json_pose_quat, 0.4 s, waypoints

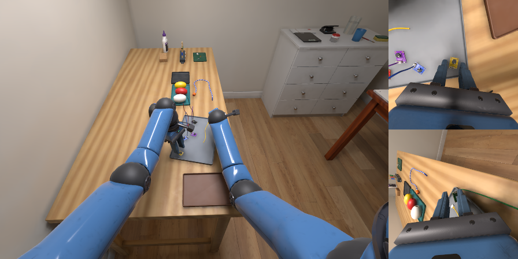R 793 -268 48, 69 -27 -68, -72 -37 -59, 22. L 647 -43 39, -14 -15 -98, -74 67 0, 30. Camera 110 -15 707, 69 -13 -72, -18 -98 0
{"right": {"position": [0.793, -0.268, 0.048], "rotation": [0.110, -0.732, 0.550, -0.388], "gripper": 0.022}, "left": {"position": [0.647, -0.043, 0.039], "rotation": [0.095, 0.404, -0.909, 0.043], "gripper": 0.030}}

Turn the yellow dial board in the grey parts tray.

{"right": {"position": [0.793, -0.267, 0.048]}, "left": {"position": [0.645, -0.044, 0.020]}}
